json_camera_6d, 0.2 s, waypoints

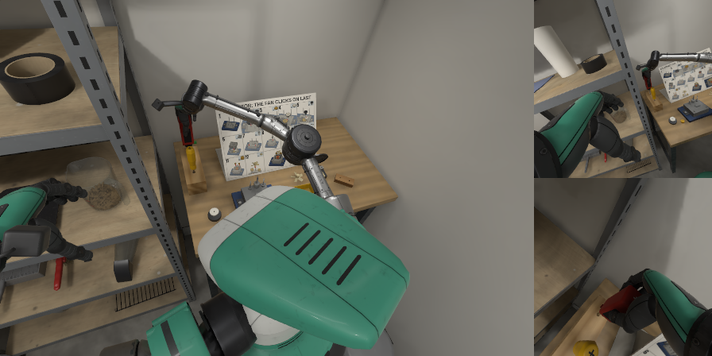R -292 -179 920, -15 64 76, -47 -72 51, 35, tips 21 21 124, 20 72 126, 3 70 125, -13 67 121, -27 66 109. L -295 71 408, 12 34 93, 37 85 -36, 90, tips 15 6 124, 21 -99 125, 4 -100 125, -12 -100 122, -28 -100 105. Base. Camera 850, 11 -62 -77
{"right": {"position": [-0.292, -0.179, 0.920], "rotation": [-0.868, 0.278, -0.411, -0.472, -0.718, 0.511], "gripper": 0.035, "thumb": [0.021, 0.021, 0.124], "index": [0.020, 0.072, 0.126], "middle": [0.003, 0.070, 0.125], "ring": [-0.013, 0.067, 0.121], "little": [-0.027, 0.066, 0.109]}, "left": {"position": [-0.295, 0.071, 0.408], "rotation": [0.920, -0.392, 0.022, 0.373, 0.854, -0.362], "gripper": 0.090, "thumb": [0.015, 0.006, 0.124], "index": [0.021, -0.099, 0.125], "middle": [0.004, -0.100, 0.125], "ring": [-0.012, -0.100, 0.122], "little": [-0.028, -0.100, 0.105]}, "base": [0.000, 0.000, 0.000]}

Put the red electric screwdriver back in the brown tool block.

{"right": {"position": [-0.294, -0.165, 0.936], "rotation": [-0.868, 0.278, -0.411, -0.472, -0.718, 0.512], "gripper": 0.020, "thumb": [0.020, 0.059, 0.109], "index": [0.020, 0.049, 0.119], "middle": [0.004, 0.059, 0.121], "ring": [-0.012, 0.062, 0.120], "little": [-0.027, 0.066, 0.109]}, "left": {"position": [-0.294, 0.072, 0.408], "rotation": [0.920, -0.392, 0.022, 0.373, 0.854, -0.362], "gripper": 0.090, "thumb": [0.015, 0.005, 0.124], "index": [0.021, -0.099, 0.125], "middle": [0.004, -0.099, 0.125], "ring": [-0.012, -0.100, 0.122], "little": [-0.028, -0.100, 0.105]}, "base": [0.000, 0.000, 0.000]}
